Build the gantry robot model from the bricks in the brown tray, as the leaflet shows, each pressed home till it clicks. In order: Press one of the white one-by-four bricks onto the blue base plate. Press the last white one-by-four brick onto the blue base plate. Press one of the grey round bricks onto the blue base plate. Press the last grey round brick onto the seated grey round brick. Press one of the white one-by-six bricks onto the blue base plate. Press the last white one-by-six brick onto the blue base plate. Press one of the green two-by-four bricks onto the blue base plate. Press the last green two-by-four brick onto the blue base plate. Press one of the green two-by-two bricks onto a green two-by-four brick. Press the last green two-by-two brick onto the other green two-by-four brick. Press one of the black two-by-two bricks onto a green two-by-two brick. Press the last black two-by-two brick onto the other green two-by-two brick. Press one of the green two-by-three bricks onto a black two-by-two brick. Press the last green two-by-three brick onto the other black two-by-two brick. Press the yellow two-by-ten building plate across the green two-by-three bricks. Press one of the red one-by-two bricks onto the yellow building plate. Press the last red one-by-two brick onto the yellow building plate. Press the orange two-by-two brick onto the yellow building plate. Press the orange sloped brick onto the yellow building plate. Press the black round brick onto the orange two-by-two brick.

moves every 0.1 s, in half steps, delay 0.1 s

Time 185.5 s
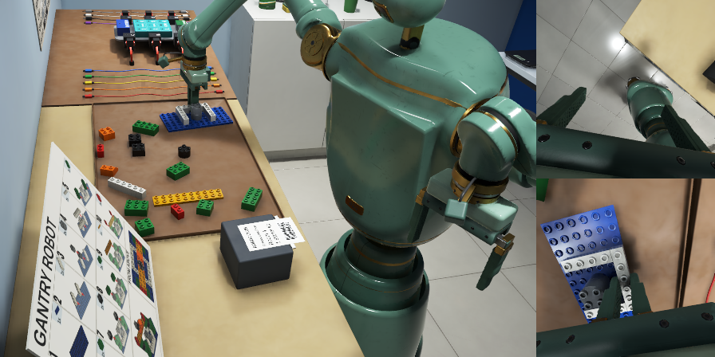C534 R463680594499600501457499590014e514579615 L580629392500600500434500575110e649596382

hold
R500500500
R500498500
R502480500
R502456500
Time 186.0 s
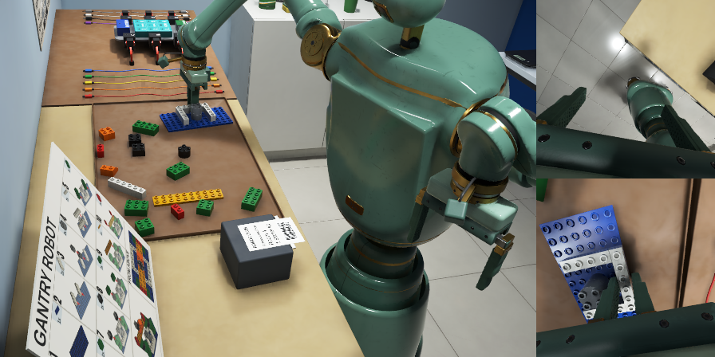C534 R463680594499600501457499590019e514579615 L580629392500600500434500575110e649596382

R502438500
R500436498498498498500
R495458481498488498500
R490488457500472500512
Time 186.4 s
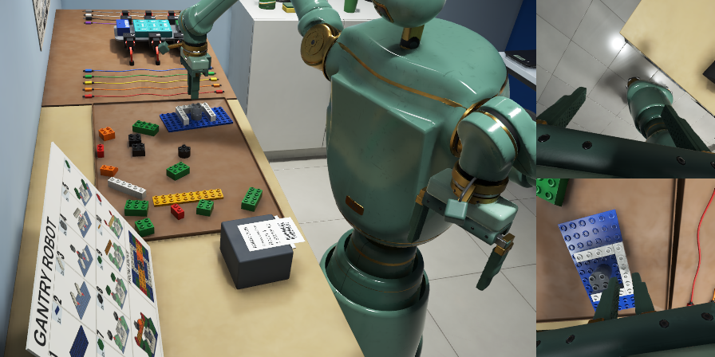C534 R463668594499600501457499590019e519573614 L580629392500600500434500575110e649595382

R481506425500452500500
R474510399500436500500
R472508387500428500500
R473508385500426500500
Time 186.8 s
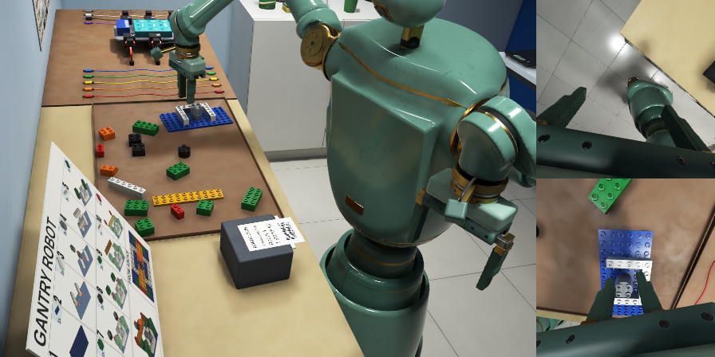C534 R458668576500600500425499566031e508582613 L580629392500600500434501575110e649595382

R476508398500434500500
R481506419500448500500e447614490
R485504430498456500500e457652488
R483506430498454500500
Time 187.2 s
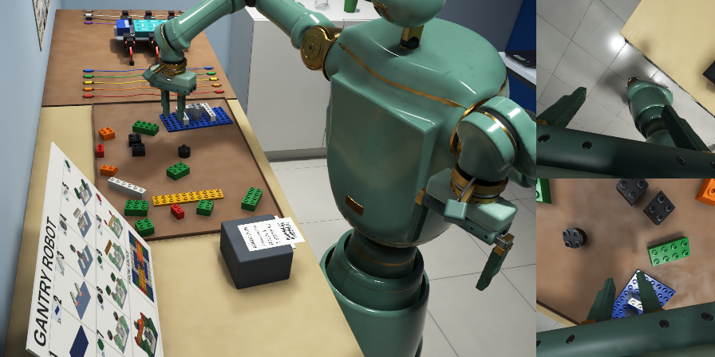C534 R453669555500600501403500525031e496608610 L580629392500600500434501575110e649595382

R477506414500446502500
R473506395500436502500
R471504383500428502500
R471506381500424502500
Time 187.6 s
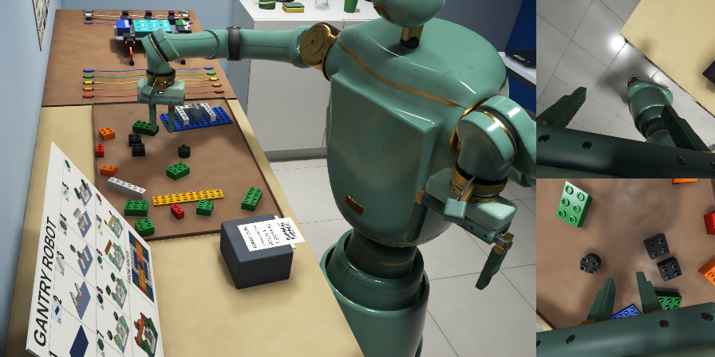C534 R449671539501600500401501488031e488633597 L580629392500600500434501575110e649596382

R472506379500422502500e452524385
R472506381500424502500e459504391
R471504383499426504500e470500389
R474506391499430504500e480500392
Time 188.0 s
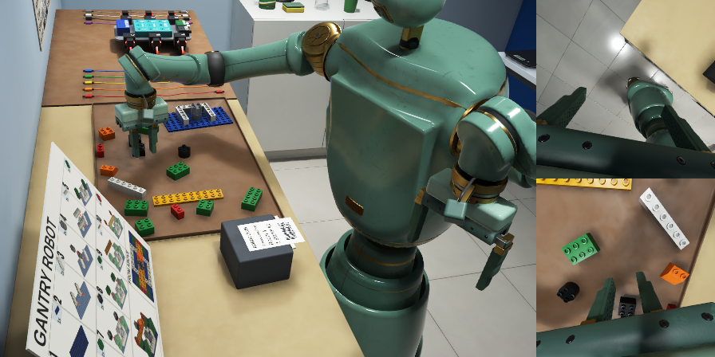C534 R442672513501600500423501436031e477639571 L580629392501600500434501575110e649596382

R480506413499442504500e488500412
R485506438498460502500
R491502470498480502500
hold
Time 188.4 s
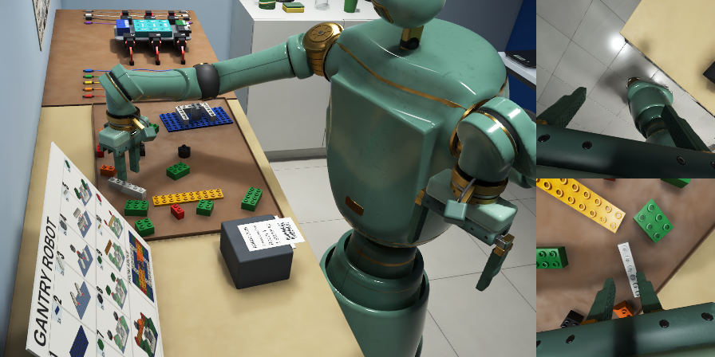C534 R437674494501600501456501410031e474640552 L580629391501600500434501575110e649596382

hold
R500498502
R500502500
R498516502500498502500
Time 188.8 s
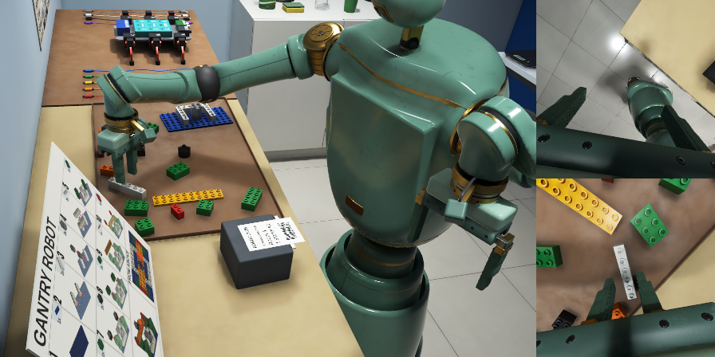C534 R437674493500600500459500409031e475640550 L580629392500600500434500575110e649596382

R497528504
R500528502
R500522500500500500500
R500514500
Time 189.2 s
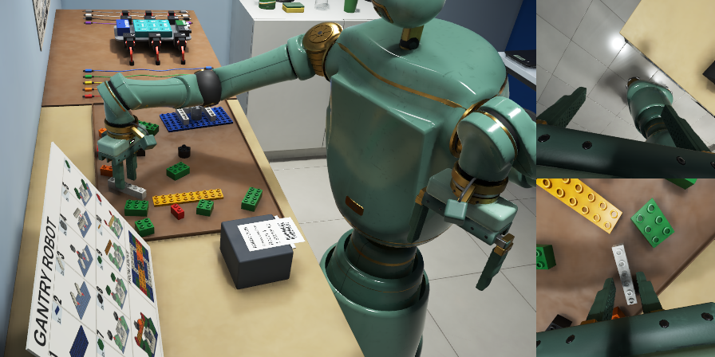C534 R436679493500600500460500408031e476643550 L580629392500600500434500575110e649596382

R500508502
hold
hold
R502498500500500500468
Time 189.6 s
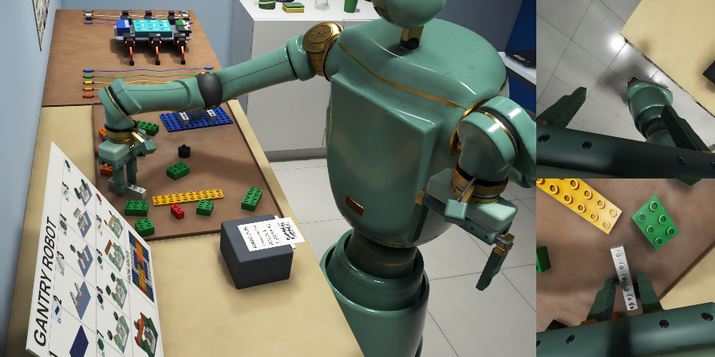C534 R436681493500600500460500408031e476644550 L580629392500600500434500575110e649596382

hold
hold
hold
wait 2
R508468520500514500500
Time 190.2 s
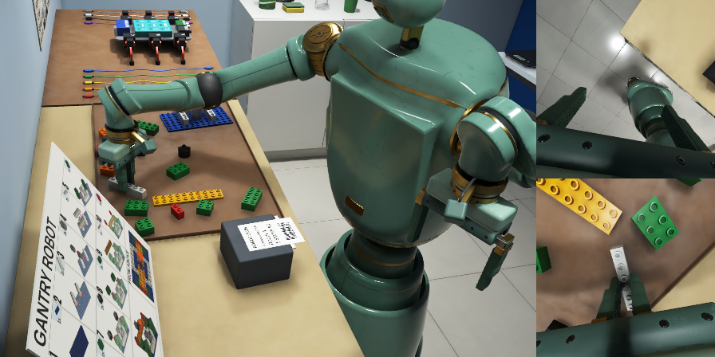C534 R436681493500600500460500408014e476644550 L580629392500600500434500575110e649596382

R517442540500532500500
R529454564500552498500
R537480584500568498500
R542494593500574498500
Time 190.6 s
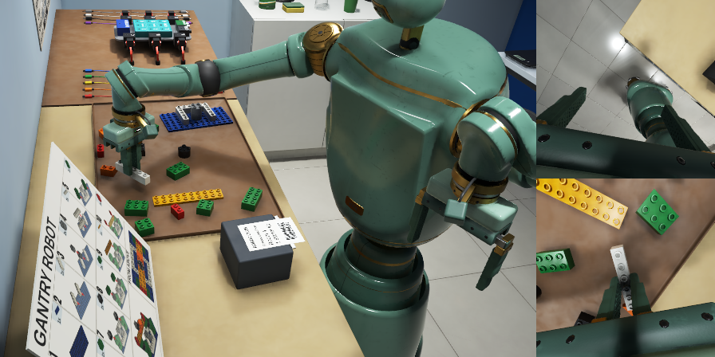C534 R440673501499600500440499420014e475638561 L580629392500600500434500575110e649596382

R543498598499576496500
R545498598499578496500
R543498596501578496500
R543498596501578496500
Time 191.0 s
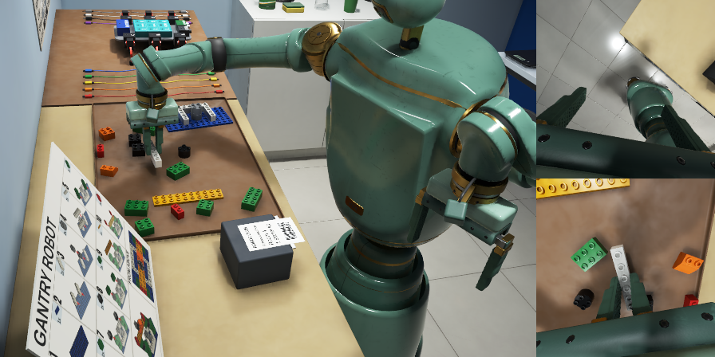C534 R449673521499600499407499464014e480631585 L580629392500600500434500575110e649596382

R543498596500576498500
R543498596500576498500
R543500598500578498500
R543500598500578498500
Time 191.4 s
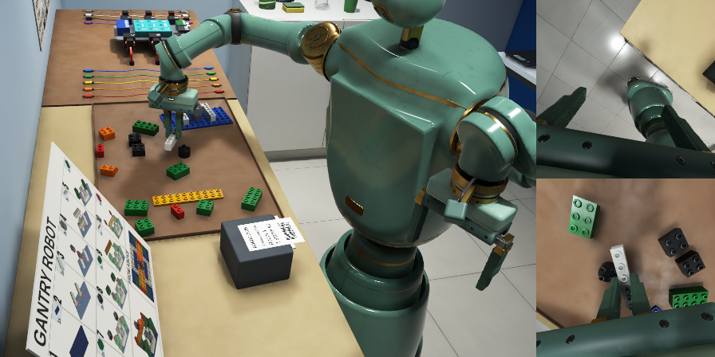C534 R458673541499600500402499520014e491617606 L580629392500600500434500575110e649596382

R541498595498576498500
R542502593498576498500
R540506591500574498500
R531508573500558500500
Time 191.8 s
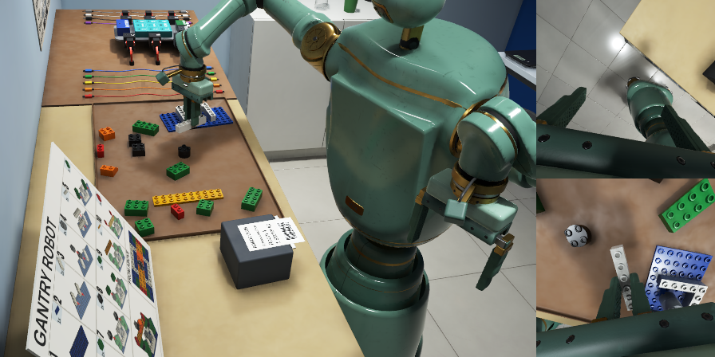C534 R468673564500600500435500576014e511590618 L580629392500600500434500575110e649596382

R523508551500540500500
R513508527500520498500
R504508509
hold
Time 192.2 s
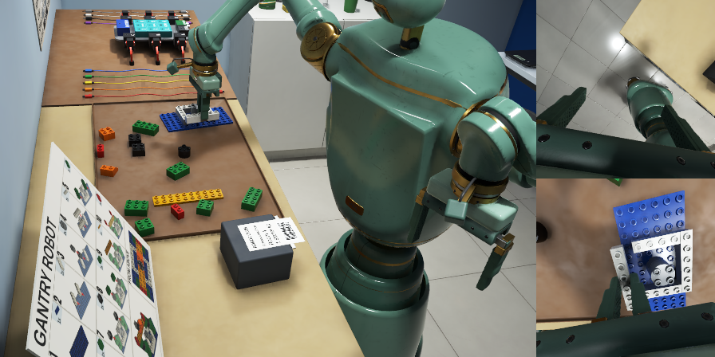C534 R473675573500600500456500590014e517585618 L580629392500600500434500575110e649596382

hold
hold
R497506506502502502500
R492514511
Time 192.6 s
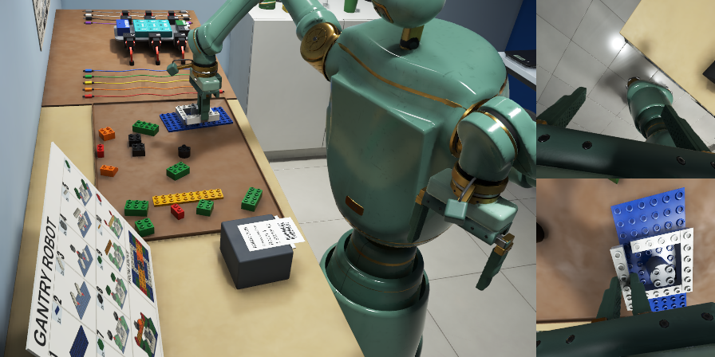C534 R472676574500600500456500590014e516585618 L580629392500600500434500575110e649596382

R494514509
R497508504502500500500
R500504502
R499502504
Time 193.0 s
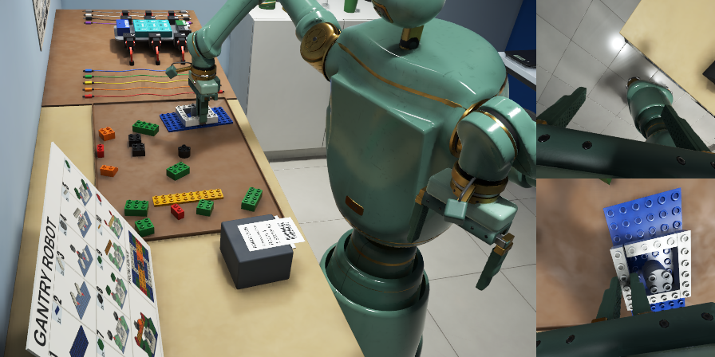C534 R471678575499600501457498590014e515586618 L580629392500600500434500575110e649596382

R499502504
R500504502
R500508500
R500512500
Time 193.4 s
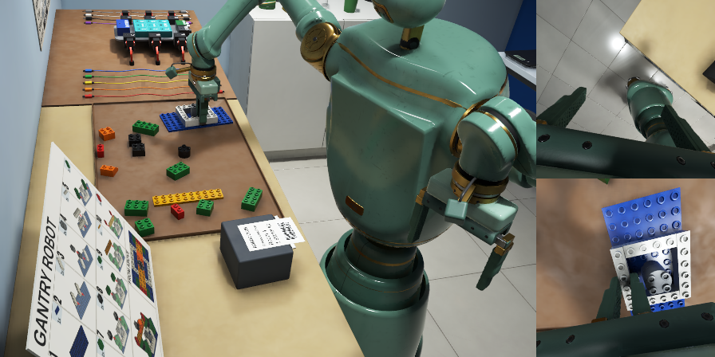C534 R471679576499600501457498590014e515586618 L580629392500600500434500575110e649596382

R500520500
R500526500
hold
hold
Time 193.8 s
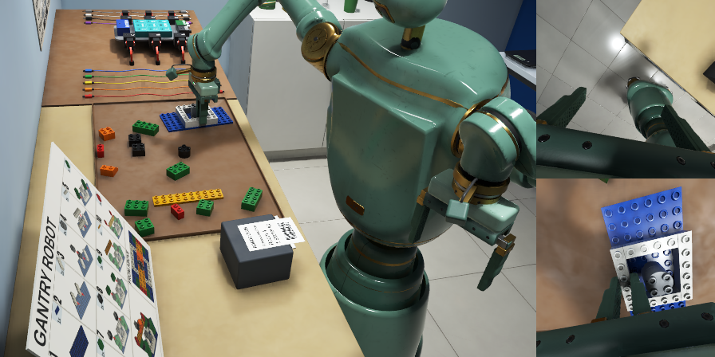C534 R471680576499600502457498590015e514587618 L581629391500600500434500575110e649596382

R500514500
R500508500
hold
hold
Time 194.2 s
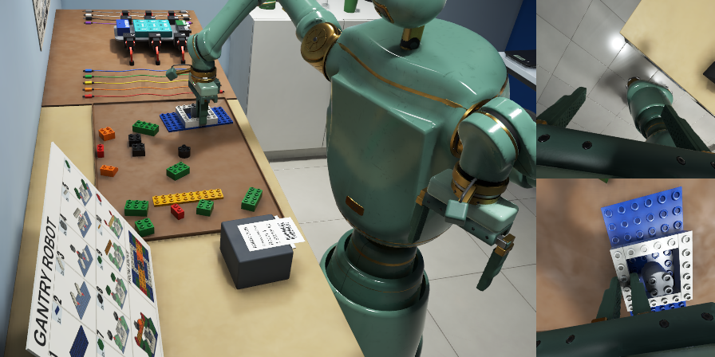C534 R471680576499600502457498590015e514587618 L580629392500600500434500575110e649596382

R500500500500500500500
hold
hold
hold
R500500500500500500515
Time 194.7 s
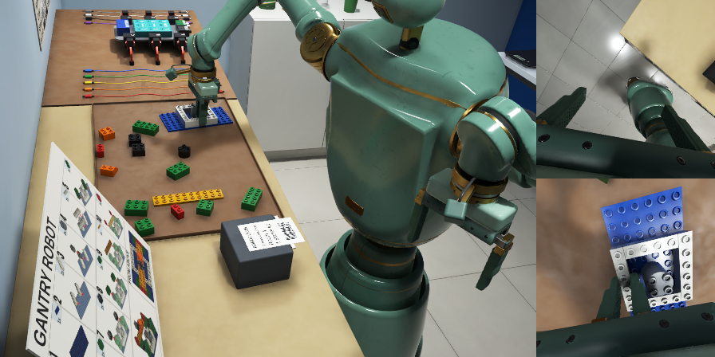C534 R471680576499600502457498590014e515587618 L580629392500600500434500575110e649596382

R500500500500500500505
hold
hold
hold
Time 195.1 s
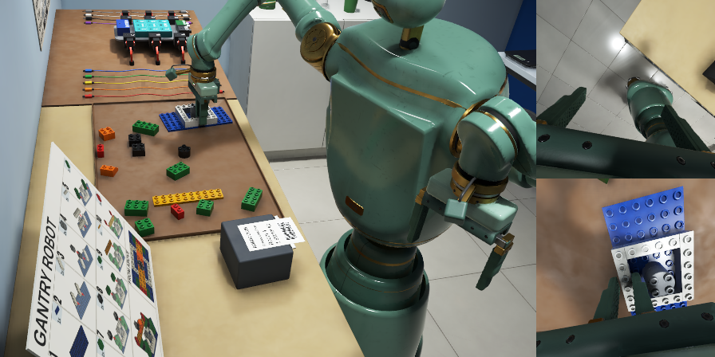C534 R471680576499600502457498590020e514587618 L580629392500600500434500575110e649596382

R502480500
R502456500
R502440500
R498438500
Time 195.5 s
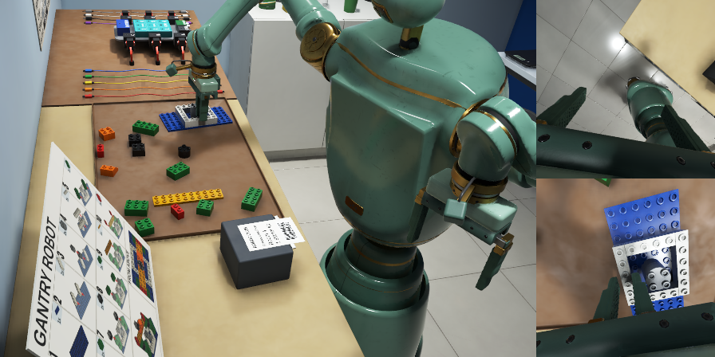C534 R471675576499600502457498590019e516584618 L580629392500600500434500575110e649596382

R481458494498488498500
R458486486498472498540
R426508474500452500540
R399518465500432500540e419594487
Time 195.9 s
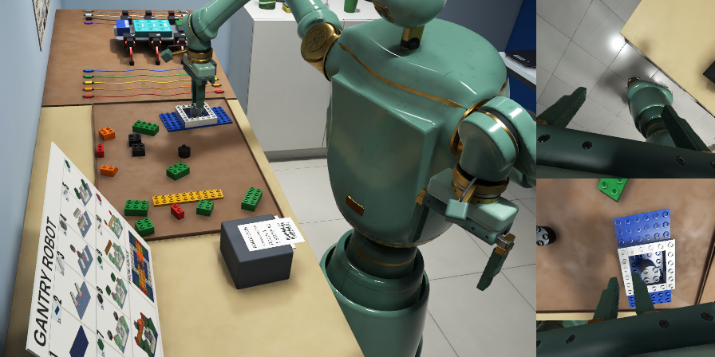C534 R465667573499600501444499583048e512587617 L580629392500600500434500575110e649596382

R387522461500424500520e409620473
R385522460500424500500
R402522467500436502500
R429522477500452502500
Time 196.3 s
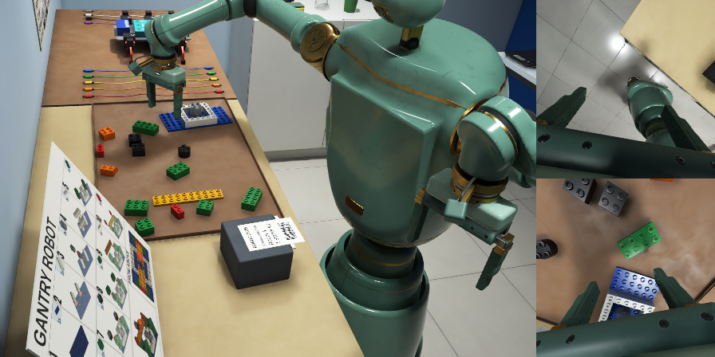C534 R444670566501600500412501547080e498606612 L580629392500600500434500575110e649596382

R460514486502472502500
hold
hold
R500500500500500502500
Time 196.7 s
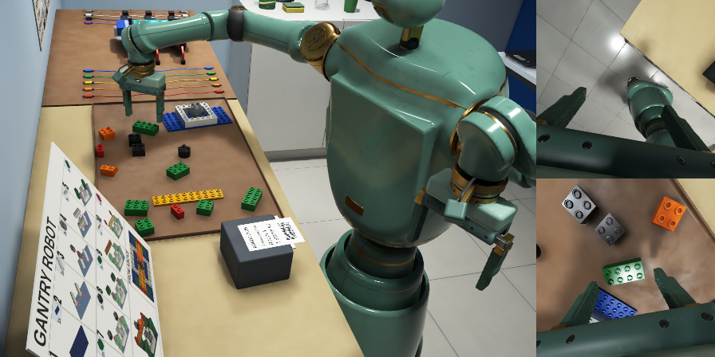C534 R434674563501600500403501525080e491618605 L580629392500600500434500575110e649596382

R500500500
hold
hold
R502512500
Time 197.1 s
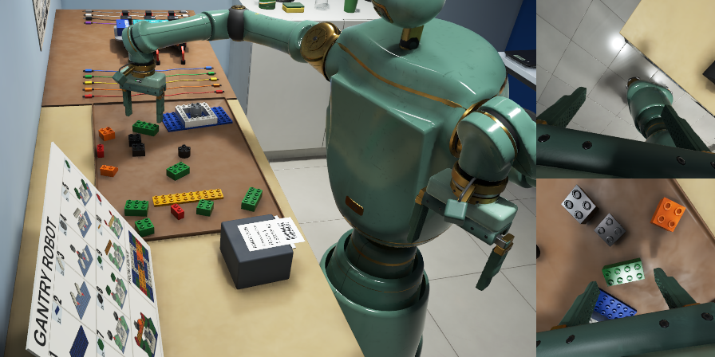C534 R434674563500600500403500525080e492618606 L580629392500600500434500575110e649596382

R504526499500498500500
R506532499
R504528501
R502518500
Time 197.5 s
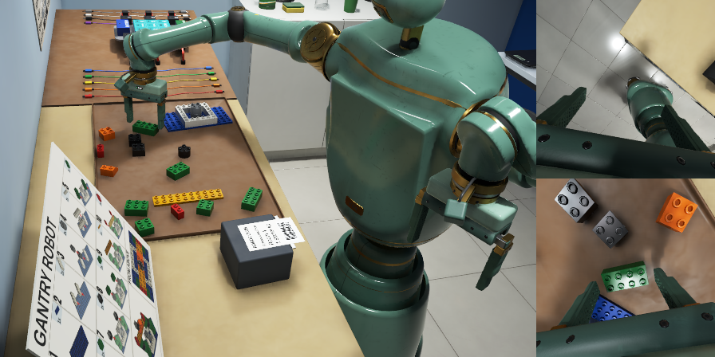C534 R434679563500600500403500524080e492618606 L580629392500600500434500575110e649596382

R500512500
hold
hold
R502498500500500500460
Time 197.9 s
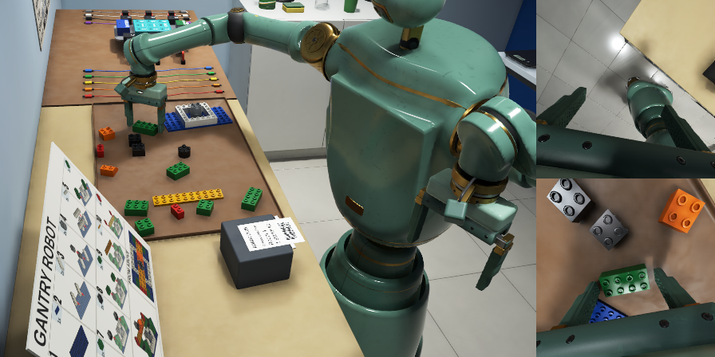C534 R434681563500600500403500524080e492619606 L580629392500600500434500575110e649596382

R502498500500500500460
R500500500500498500460
R500500500500500500490
R500500500500500500490
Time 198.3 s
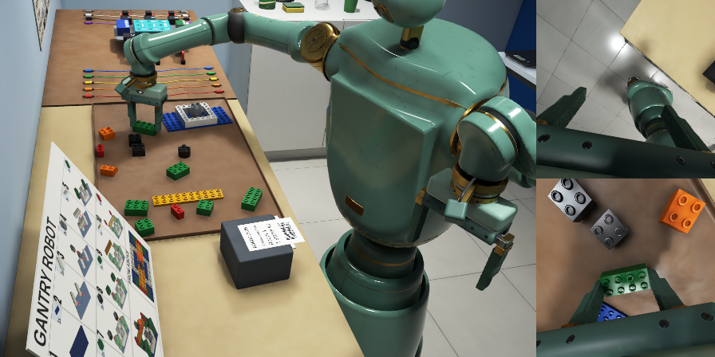C534 R434681563500600500403500524063e492619606 L580629392500600500434500575110e649596382

R500500500500500500490
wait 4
R502490502
R504480503500502500500
R509478508500516500500
R519480518500534500500
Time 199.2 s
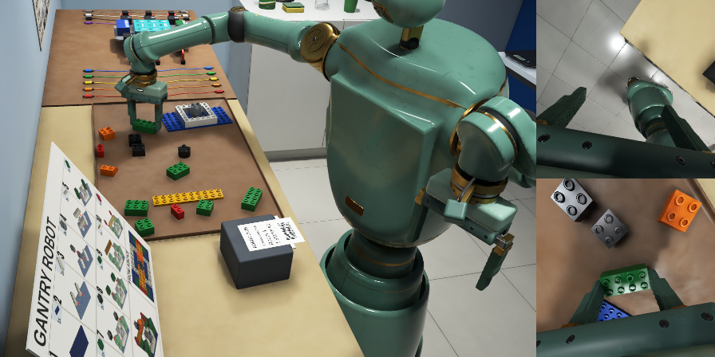C534 R435679563500600500403500525062e492618606 L580629392501600500434500575110e649596382

R531482530500554500500
R540484538500570500500
R544490539498576498500
R544494539498574498500
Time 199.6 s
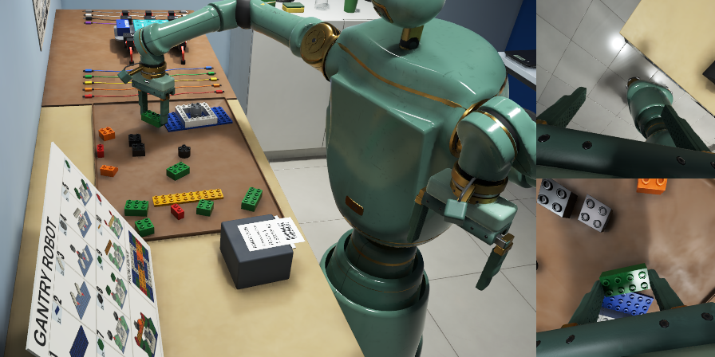C534 R441676569499600501419499559062e497608611 L580629392500600500434500575110e649596382

R533498533498560500500
R524502523498542500500
R514504513500522498500
hold
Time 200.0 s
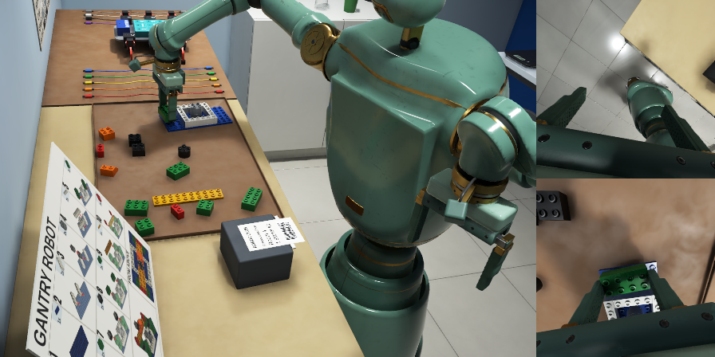C534 R448676575499600500454500589062e504596614 L580629392500600500434500575110e649596382

R500502500
R500500500500500500500
hold
hold
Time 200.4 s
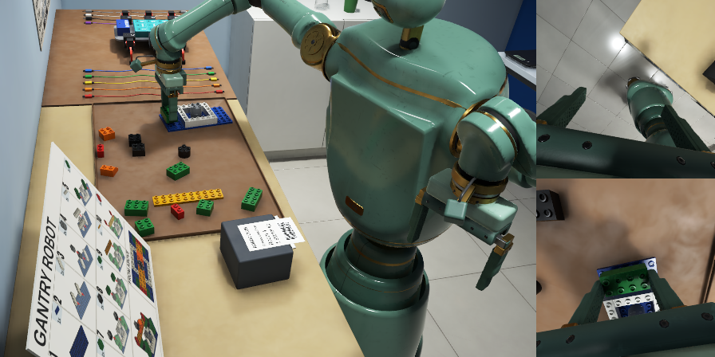C534 R449676576500600500456500590062e504596614 L580629392500600500434500575110e649596382

R500506502
R501510506502502500500
R501510504
R500506502
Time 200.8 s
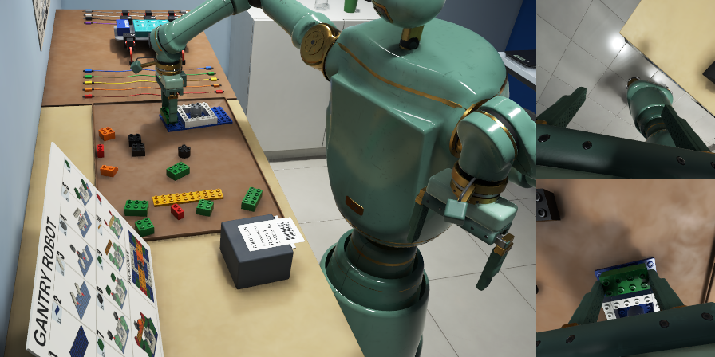C534 R449677576500600501457499590062e503596614 L580629392500600500434500575110e649596382

R500506500
R500506500
R500508500
R502512500
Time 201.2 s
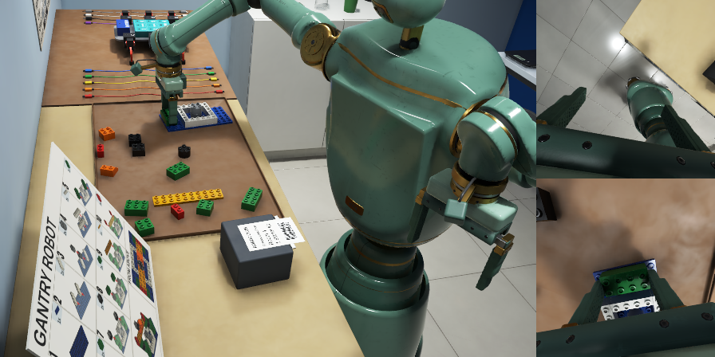C534 R448679576500600501457499590062e503597614 L580629392500600500434500575110e649596382

R502518500
R502524500
R502526500
hold
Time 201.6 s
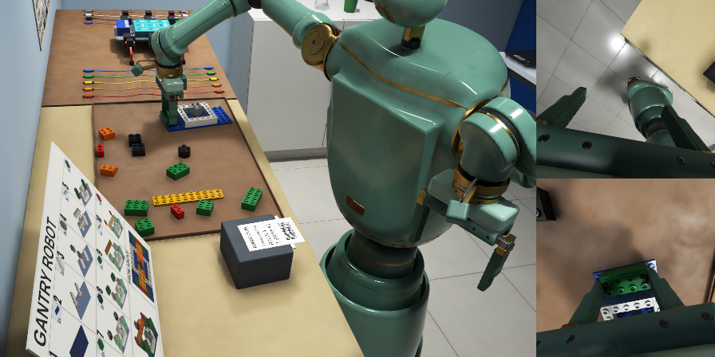C534 R448680576499600501457499590063e503597614 L581629391500600500434500575110e649596382

R502514500
R502510500
R502508500
hold
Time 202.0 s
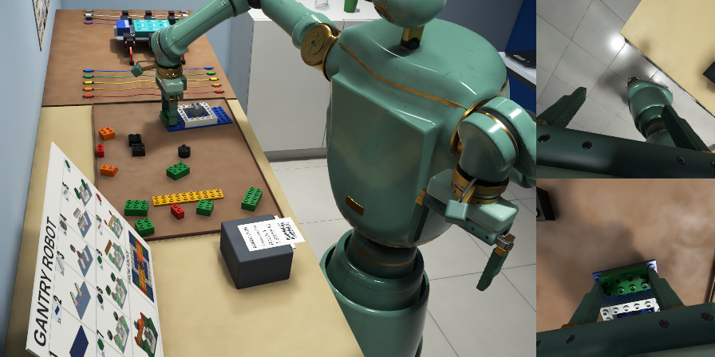C534 R448680576499600501457499590062e503597614 L580629392500600500434500575110e649596382

hold
R500500500500500500500
hold
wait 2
R500500500500500500514
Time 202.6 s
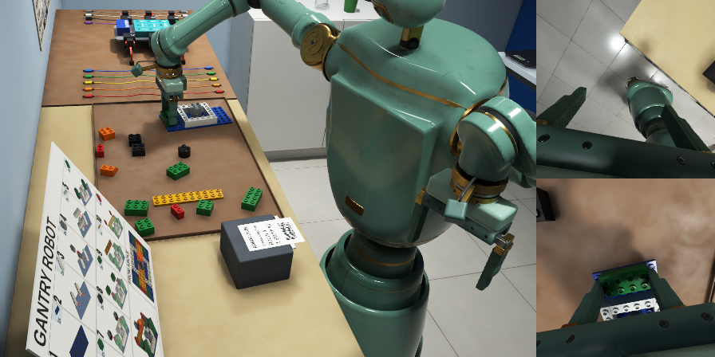C534 R448680576499600501457499590062e503597614 L580629392500600500434500575110e649596382

R500500500500500500508
hold
hold
R502488500
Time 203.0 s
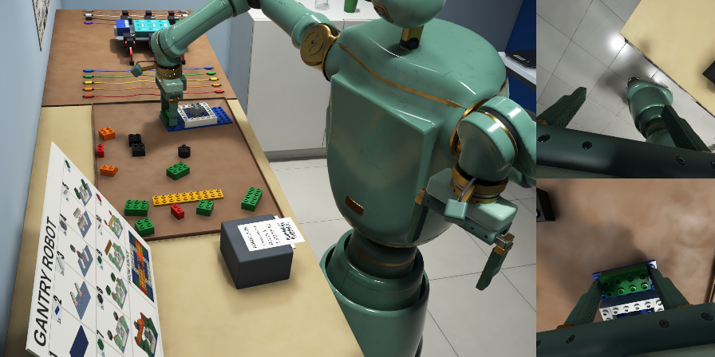C534 R448680576499600501457499590070e503597614 L580629392500600500434500575110e649596382

R502458500498500498500
R505444495498498498500
R513464474500492500500
R526492450500486500477
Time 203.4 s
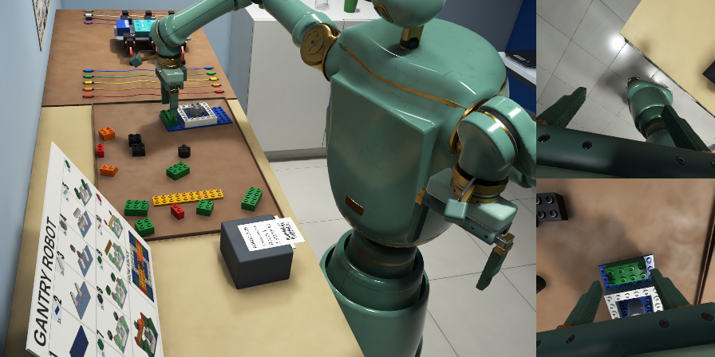C534 R449672575500600500456499590070e504594615 L580629392500600500434500575110e649596382

R539504424500478500500
R550502406500474500500
R558502399500472498500
R562502400498472498500
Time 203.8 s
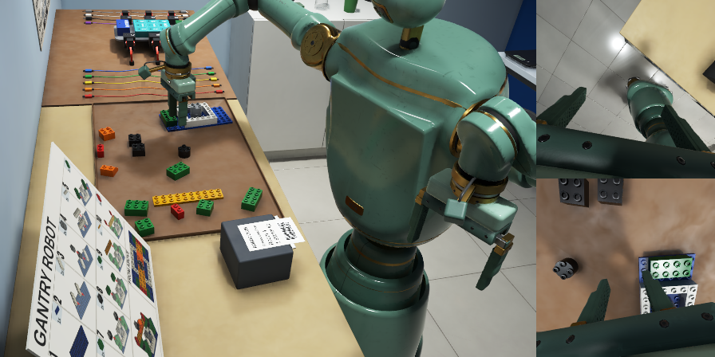C534 R458672558499600501441499581047e501598613 L580629392501600500434501575110e649596382

R564502400498472500500
R566502400498472500500
R570502399500472498500e453616438
R572502400500472498500e450596419
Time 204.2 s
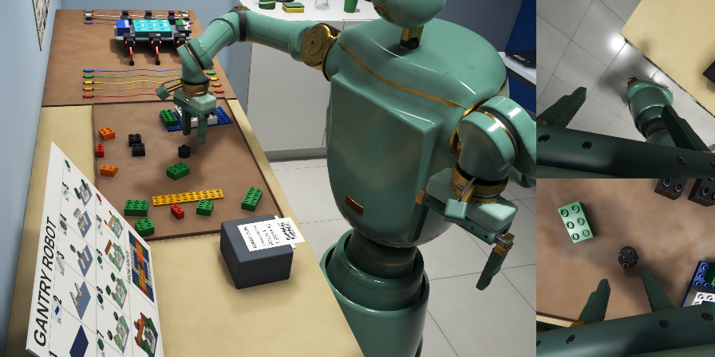C534 R472673536500600500426500567047e493618607 L580629392501600500434501575110e649596382

R576502400500470500500e449574403
R580502401500470500500e452560395
R581500403500470500500e454544386
R583500406500472498500e460530378
